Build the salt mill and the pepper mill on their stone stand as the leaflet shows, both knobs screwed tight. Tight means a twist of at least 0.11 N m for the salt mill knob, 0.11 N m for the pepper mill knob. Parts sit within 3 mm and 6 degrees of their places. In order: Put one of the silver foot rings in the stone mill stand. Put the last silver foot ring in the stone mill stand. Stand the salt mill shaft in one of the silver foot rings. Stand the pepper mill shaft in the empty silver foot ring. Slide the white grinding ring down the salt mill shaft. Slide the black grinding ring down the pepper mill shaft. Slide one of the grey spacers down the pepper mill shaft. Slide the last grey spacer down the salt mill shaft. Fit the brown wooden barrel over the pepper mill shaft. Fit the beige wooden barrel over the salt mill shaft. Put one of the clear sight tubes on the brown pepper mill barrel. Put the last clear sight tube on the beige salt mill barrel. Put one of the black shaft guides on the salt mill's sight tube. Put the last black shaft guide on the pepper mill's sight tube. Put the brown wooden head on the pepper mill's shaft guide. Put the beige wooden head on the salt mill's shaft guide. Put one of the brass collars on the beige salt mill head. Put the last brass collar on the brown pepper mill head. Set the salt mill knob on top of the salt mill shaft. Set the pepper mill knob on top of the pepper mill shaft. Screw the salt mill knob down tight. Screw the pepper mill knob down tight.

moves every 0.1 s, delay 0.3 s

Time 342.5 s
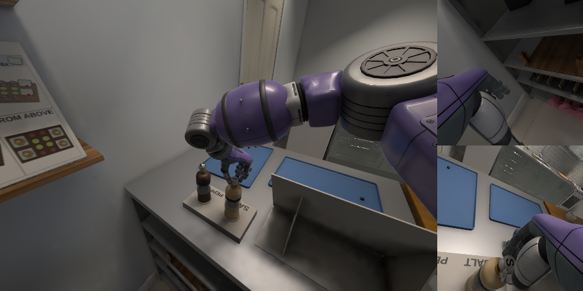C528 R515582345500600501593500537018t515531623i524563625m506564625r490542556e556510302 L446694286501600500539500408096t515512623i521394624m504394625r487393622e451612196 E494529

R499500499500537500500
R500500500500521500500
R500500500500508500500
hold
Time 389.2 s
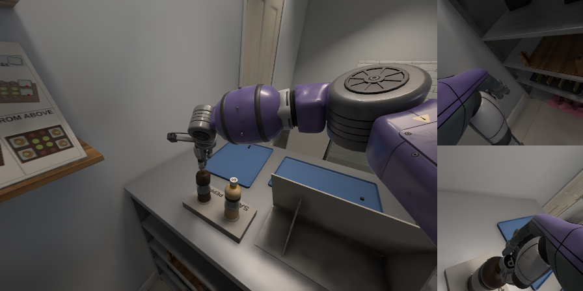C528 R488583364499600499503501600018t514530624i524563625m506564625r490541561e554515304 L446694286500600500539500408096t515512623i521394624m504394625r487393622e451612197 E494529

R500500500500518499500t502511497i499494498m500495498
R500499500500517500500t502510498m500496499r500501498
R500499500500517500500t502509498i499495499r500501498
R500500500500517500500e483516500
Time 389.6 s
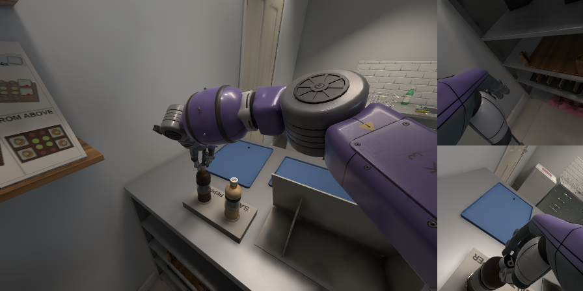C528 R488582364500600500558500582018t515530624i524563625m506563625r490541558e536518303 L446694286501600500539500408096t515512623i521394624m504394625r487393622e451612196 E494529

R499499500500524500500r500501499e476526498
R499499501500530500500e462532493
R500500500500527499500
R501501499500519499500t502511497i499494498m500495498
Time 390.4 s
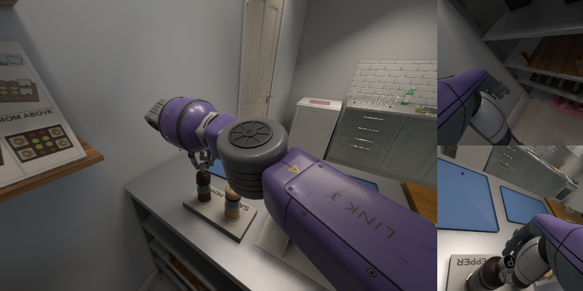C528 R488582364500600500593500536018t515530624i524563626m506563625r490543555e515532298 L446694286501600500539500408096t515512623i521394624m504394625r487393622e451612196 E494529

Rt501508498i499496499m500497499
Rt501504500i500498500m500499500
R500500500500499499500t500499500i500501500m500501500
Rt500499500i500501500m500501500
R499500500501497500500t500498500i500502500m500502500
R500499501501493500500t500498500i500502500m500502500e519498510
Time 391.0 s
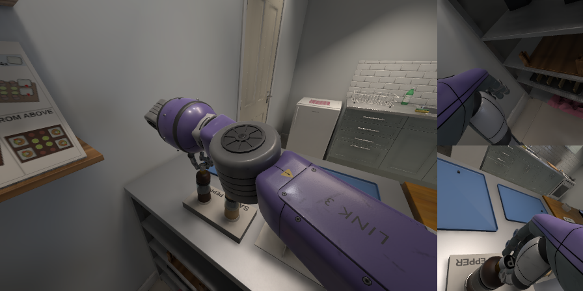C528 R488582364499600500594501534019t515529624i524563625m506563625r490543555e513533297 L446694286501600500539500408096t515512623i521394624m504394625r487393622e451612196 E494529

R501499501500485500500t500496500i500504500m500504500
R501501500499477500500t500497500i500504500m500504500r500499503
R501500500500466500500r500499505e551496516
R500500500500457501500r500499506
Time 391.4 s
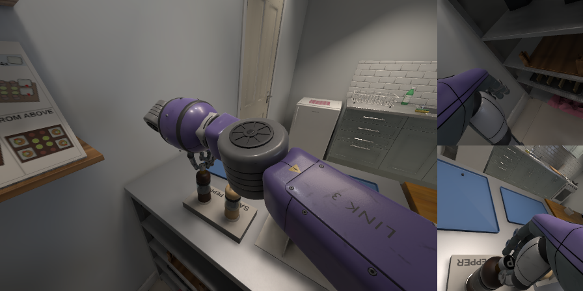C528 R488582364500600501592499540023t515527624i524566626m506565625r490543555e517532299 L446694286501600500539500408096t515512623i521394624m504394625r487393622e451612196 E494529

R500500499499449501500r500499506
R500500499499445500500m500501500r500499505e559496505
R500500499500442500500r500499504
R500500499499441501500e551504497
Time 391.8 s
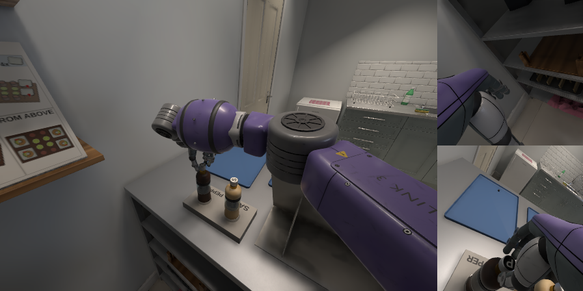C528 R488582364500600501563499578030t515524624i524569626m506569625r490542560e537531305 L446694287501600500539500408096t515512623i521394624m504394625r487393622e451612197 E494529

R500499500499446501500
R501500501500449501500
R500501501500452501500
R500499502500455501500
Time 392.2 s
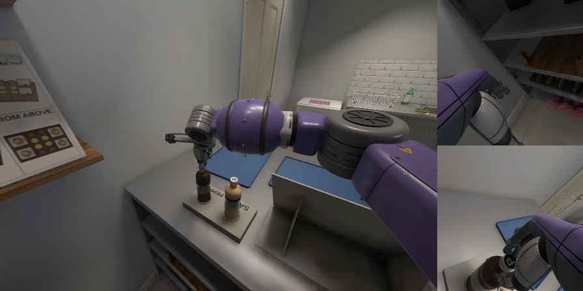C528 R488582363501600500474500596031t515524624i524569626m506570625r490540566e564531305 L446694286501600500539500408096t515512623i521394624m504394625r487393622e451612196 E494529

R500500502499456501500
R500501501499456501500
R500501501500457500500
R499501501500460500500
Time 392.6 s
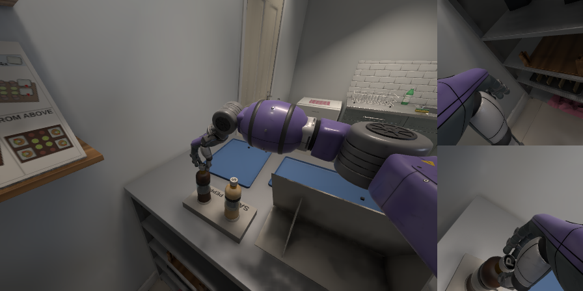C528 R488582364500600500418500557031t515524624i524569626m506570625r490540566e566538305 L446694286501600500539500408096t515512623i521394624m504394625r487393622e451612196 E494529

R499500500500464500500
R499501499500474500500
R500500499501484500500
R501500500501493499500
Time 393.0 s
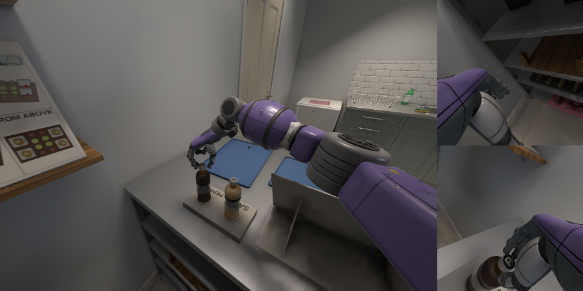C528 R488582364500600499400500506031t515524624i524569626m506570625r490540566e555541307 L446694286500600500539500408096t515512623i521394624m504394625r487393622e451612196 E494529

hold
hold
hold
Rt500505500i500494500m500495500
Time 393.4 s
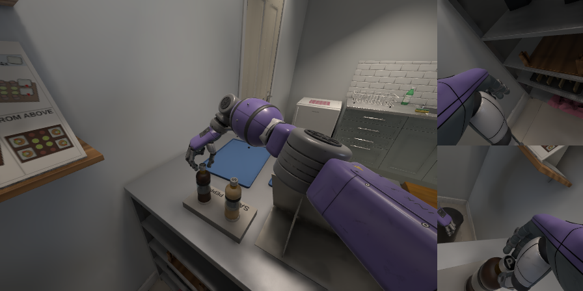C528 R488582364499600500402499479031t515524624i524569626m506570625r490540566e541538306 L446694286501600500539500408096t515512623i521394624m504394625r487393622e451612196 E494529

Rm500490500
Rt500505500i500494500m500495500
R500500500500501500500t500504500i499495500m500495500
Rt500503499i499498499m500499499
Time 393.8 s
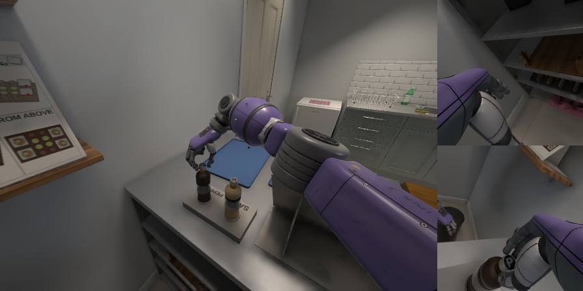C528 R488582364500600500402500479026t515526624i524567626m506568625r490540566e540538306 L446694286501600500539500408096t515512623i521394624m504394625r487393622e451612196 E494529

R500500500500501500500t501508497i499496498m500496498r500500498
R500500500500503500500t502514496i499494498m500494497r500500497
R500500500500507500500
R501500501500516500500t501513497r500500497e533503502
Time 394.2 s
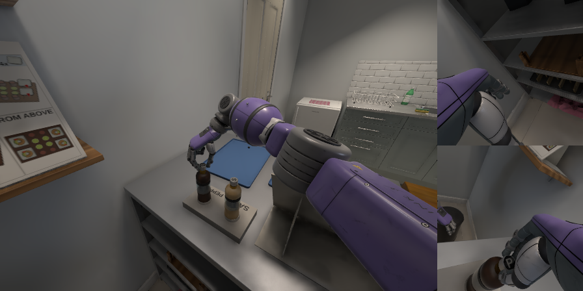C528 R488582364500600500402500480020t515528624i524563625m506563625r490540565e541538306 L446694286501600500539500408096t515512623i521394624m504394625r487393622e451612196 E494529

R500500500500523500500t501508498i499496499m500496499r500500497
R500500499500522501500t501509498i499495499
R500500499500518501500t501510497i499495498m500494498r500500497
R500500500500515501500t501509498m500495498
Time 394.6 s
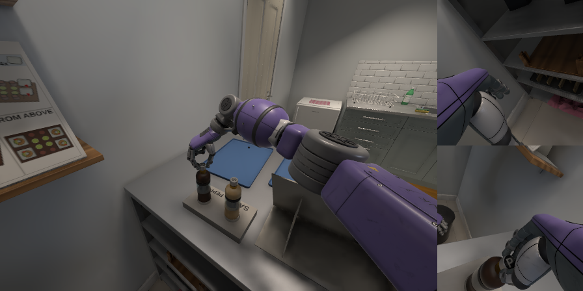C528 R488582364501600500400501501018t515530624i524562625m506564625r490540561e553540307 L446694286501600500539500408096t515512623i521394624m504394625r487393622e451612196 E494529

R500500500500515501500t501508498i500496499r500501497
R500499500500514500500
R500499500500516500500t502509498r500501498
R500500500500527500500e514487497
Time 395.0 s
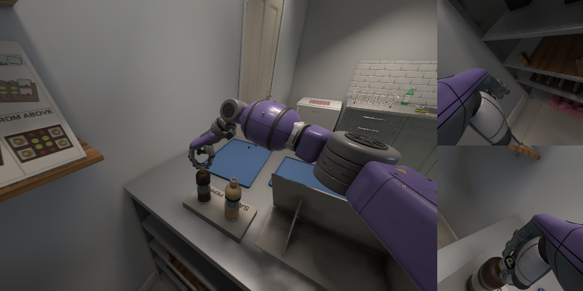C528 R488582363499600500403499526018t514529624i524562625m507563625r490541558e562540306 L446694286501600500539500408096t515512623i521394624m504394625r487393622e451612196 E494529

R500500500500538500500
R500500499500544500500r500502499e506486498
R500500499500546501500t502511497i499496498m499494498
R499500500500549501500t503513496i499494498m499493497
